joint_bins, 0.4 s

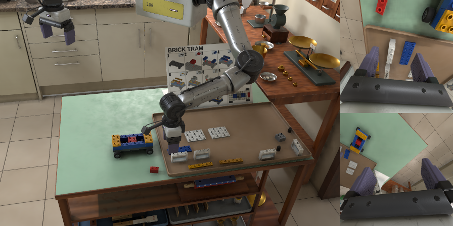R joints 99 28 -88 82 97 -98 54, 593 -139 437, 0 0 -100, 0 -100 0, 94. L joints 55 44 -74 83 67 -79 -11, 550 301 98, 0 0 -100, -76 -65 0, 67. Torso joints 469. Base. Camera 1385 711 958, -71 -36 -61, -47 88 4

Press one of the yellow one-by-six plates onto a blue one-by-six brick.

128 128 128 128 128 128 128 255 118 159 135 130 137 139 101 183 128 128 128 128
